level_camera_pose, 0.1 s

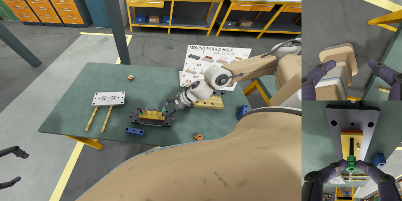R 78 518 281, -55 84 5, -10 -1 -99, 13, tips 0 -16 146, 0 14 146. L -492 460 6, 0 100 0, -25 0 97, 58, tips 0 38 145, 0 -37 146. Base. Head -24 56. Camera 632, 0 83 56, 100 0 0
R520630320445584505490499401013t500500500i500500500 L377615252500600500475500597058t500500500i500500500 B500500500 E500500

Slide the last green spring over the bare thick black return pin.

R519630320445584505490499401000t500505498i500492497 L377615251
